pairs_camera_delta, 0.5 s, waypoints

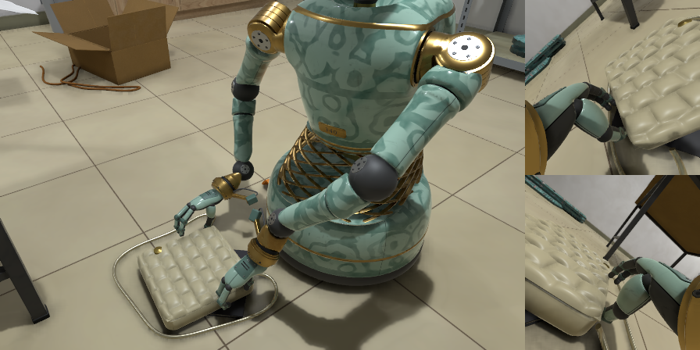R -173 142 979, -31 93 18, -78 -14 -60, 55, tips 6 5 104, 21 73 105, 3 72 105. L -56 249 828, -7 70 71, 75 -42 50, 42, tips 9 -14 103, 19 -68 105, 3 -69 105. Camera 728, 0 -82 -57

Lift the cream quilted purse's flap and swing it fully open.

R: position x=-1 y=-5 z=-4 rotation rx=+1.9 ry=-10.7 rz=+1.4 grip=+2 thumb thumb_x=+26 thumb_y=-1 thumb_z=+0 index index_x=-3 index_y=+0 index_z=+1 | L: position x=+2 y=-1 z=+4 rotation rx=+6.5 ry=+4.9 rz=+9.5 grip=+13 thumb thumb_x=+23 thumb_y=+11 thumb_z=-1 index index_x=+4 index_y=-4 index_z=+0 middle middle_x=+0 middle_y=+0 middle_z=+0
